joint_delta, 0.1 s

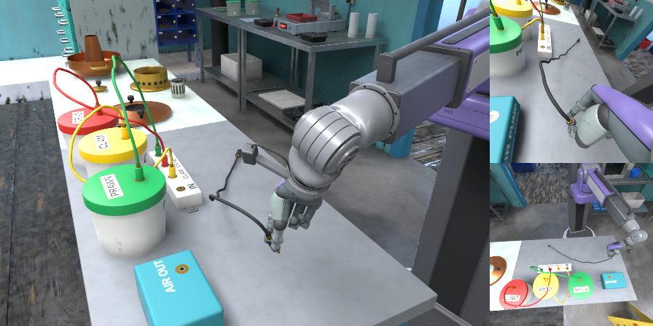R joints -6 85 168 -24 -94 149, 701 -24 104, 37 -1 -93, -69 -67 -27, 0, tips 4 40 120, 18 59 122, 7 33 70, -8 29 64, -17 31 56. Torso joints 697. Base. Camera 1045 359 521, -54 -70 -47, -80 61 0

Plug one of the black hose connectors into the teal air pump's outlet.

R487493503412552495501t517530483i504469485m500500500r500500499l500500501
